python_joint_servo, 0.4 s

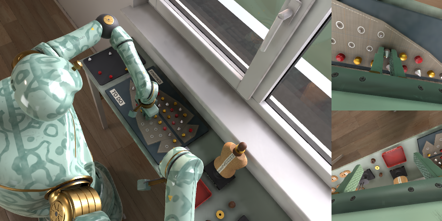R joints 147 71 -103 130 -106 130 -166, 343 -298 1094, 0 0 -100, 0 100 0, 110. L joints 102 26 -112 110 106 -83 120, 436 90 813, 0 1 -100, -18 98 1, 14. Torso joints 256. Base. Camera 202 -416 1847, 27 42 -87, 90 -44 7
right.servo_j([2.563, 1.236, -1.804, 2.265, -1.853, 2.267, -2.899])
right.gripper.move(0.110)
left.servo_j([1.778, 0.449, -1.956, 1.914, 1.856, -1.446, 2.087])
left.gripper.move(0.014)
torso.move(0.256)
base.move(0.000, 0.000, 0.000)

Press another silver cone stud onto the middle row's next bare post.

right.servo_j([2.560, 1.236, -1.805, 2.265, -1.854, 2.265, -2.898])
left.servo_j([1.784, 0.451, -1.954, 1.917, 1.864, -1.449, 2.087])
left.gripper.move(0.025)
